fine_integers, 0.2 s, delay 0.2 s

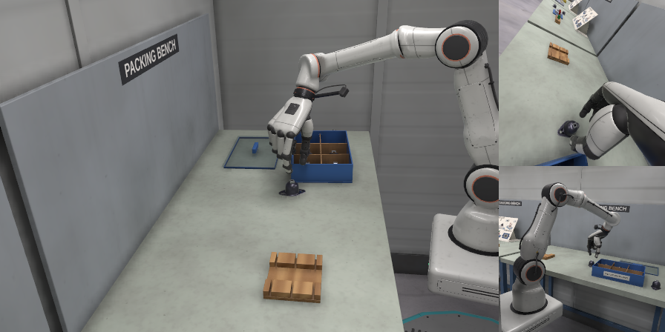R 586 4 94, -1 -1 -100, 32 95 -2, 29, tips 21 32 176, 22 102 178, 9 61 105, -14 57 94, -30 55 84. Base. Camera 218 1177 655, 37 -83 -42, -92 -38 -6
58565,378,9354,-5031,-30885,210,2866,2114,3159,17629,2181,10169,17792,885,6141,10540,-1396,5703,9390,-3022,5547,8371,0,0,0

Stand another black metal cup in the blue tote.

59573,1929,7286,-4894,-31011,-43,2857,2144,3177,17628,2168,10122,17785,881,6139,10568,-1399,5702,9317,-2977,5561,8373,19,-14,1
